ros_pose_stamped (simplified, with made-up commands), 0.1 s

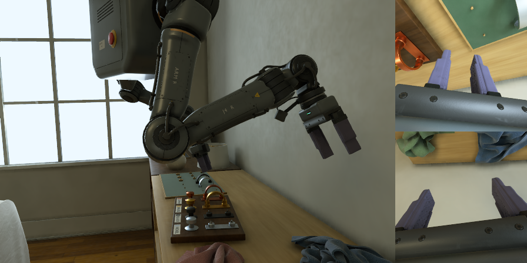R 285 -480 327, 21 -39 -90, 42 86 -27, 94. L 472 294 128, 17 -30 -94, 90 43 3, 34. Base. Camera -396 -874 448, 57 81 -9, 82 -58 -3
right_pose: {position: {x: 0.2847, y: -0.4802, z: 0.3269}, orientation: {x: 0.196, y: 0.954, z: -0.173, w: 0.145}}
right_gripper: {position: 0.0940}
left_pose: {position: {x: 0.4717, y: 0.2945, z: 0.1281}, orientation: {x: 0.529, y: 0.830, z: -0.083, w: 0.154}}
left_gripper: {position: 0.0340}
base: {forward: 0.0000, left: 0.0000, turn_left: 0.000}

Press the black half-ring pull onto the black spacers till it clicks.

right_pose: {position: {x: 0.2846, y: -0.4801, z: 0.3269}, orientation: {x: 0.196, y: 0.954, z: -0.173, w: 0.146}}
left_pose: {position: {x: 0.4977, y: 0.3411, z: 0.1238}, orientation: {x: 0.436, y: 0.879, z: -0.065, w: 0.180}}
base: {forward: 0.0000, left: 0.0001, turn_left: 0.000}
